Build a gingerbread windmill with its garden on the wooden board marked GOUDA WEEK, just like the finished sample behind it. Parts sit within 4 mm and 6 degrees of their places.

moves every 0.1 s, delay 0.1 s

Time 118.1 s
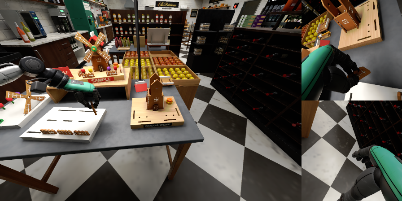C539 R620539288501600501557499582096t515488623i521606624m504606625r487607622l472604602e616520188 L440578337503600500412503452003t515464624i524446625m506447625r490458556l478459551e381537253 E496530

L559514513501520499500
L555516512500517499500
L549517511500514499500e533507533
L540516509501510499500
L531513508501506499500
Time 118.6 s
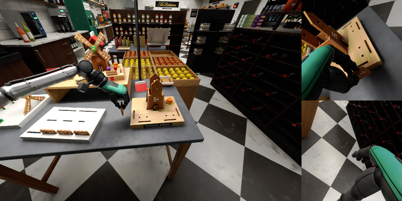C539 R620539288501600501557499582096t515488623i521606624m504606625r487607622l472604602e616520188 L469586344505600499401504484003t515464624i524446625m506447625r490458556l478459551e398541274 E496530

L521511505501503499500
L513509503
L506505501
L502501500
hold
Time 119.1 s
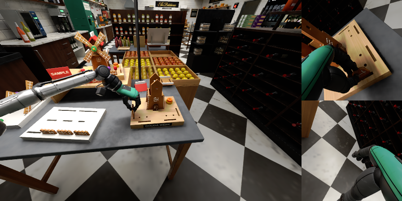C539 R620539288501600501557499582096t515488623i521606624m504606625r487607622l472604602e616520188 L480591347505600499401505490003t515464624i524446625m506447625r490458556l478459551e405544280 E496530

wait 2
L500500500t500490496r500499500
L501502500500501502500
L501504499500503503500
L501504499500502503500
L500504500
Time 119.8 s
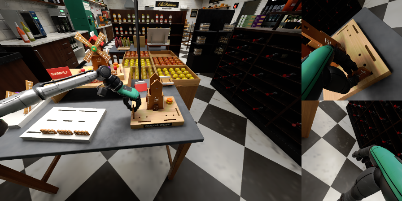C539 R620539288501600501557499582096t515488623i521606624m504606625r487607622l472604602e616520188 L480592347503600499400503492003t515464623i524446625m506447625r490457556l478459551e406544281 E496530

L500504500
L500504499
L500504499
L500505500
L500500500
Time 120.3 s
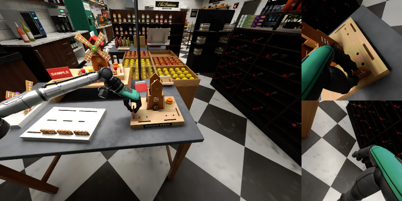C539 R620539288501600501557499582096t515488623i521606624m504606625r487607622l472604602e616520188 L480594347502600500400502492003t515464623i524446625m506447625r490457556l478459551e407544281 E496530

hold
hold
hold
hold
hold
L500498500
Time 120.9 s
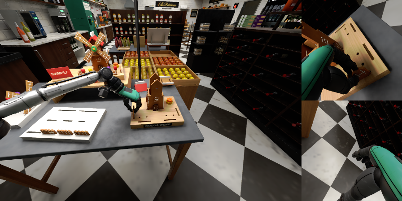C539 R620539288500600501557499582096t515488623i521606624m504606625r487607622l472604602e616520188 L480594347502600499400502492003t515464623i524446625m506447625r490457556l478459551e407544281 E496530

L500496500
hold
L500498500
hold
hold
L500500500500500498500
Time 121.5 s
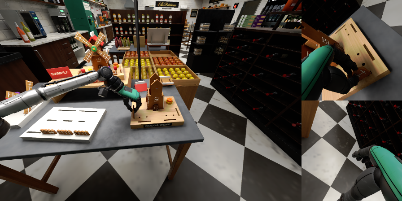C539 R620539288500600501557499582096t515488623i521606624m504606625r487607622l472604602e616520188 L480593347502600499400502492003t515464623i524446625m506447625r490457556l478459551e407544281 E496530

L499500499501500494500
L498501499501499494500
L499502499500499496500
L501503500
L501505500
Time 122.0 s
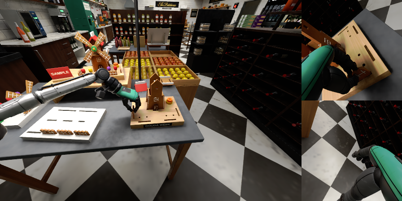C539 R620539288501600501557499582096t515488623i521606624m504606625r487607622l472604602e616520188 L480593347509600500401509492003t515464623i524446625m506447625r490457556l478459551e405546279 E496530

L500505500
L500505500
L500505499
L500506499
L500505500
